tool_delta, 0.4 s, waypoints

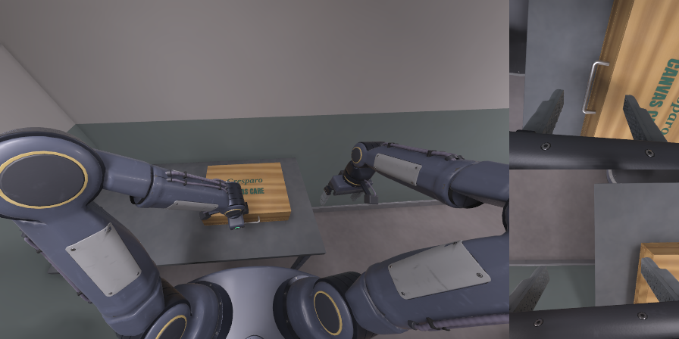R 300 529 320, 0 100 1, -99 0 -14, 109. L -67 600 287, -2 97 23, -20 -23 95, 70. Base. Head -3 49. Camera 780, 0 75 66, 100 0 0

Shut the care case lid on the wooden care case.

R500500500 L548517464513504479516 E501500
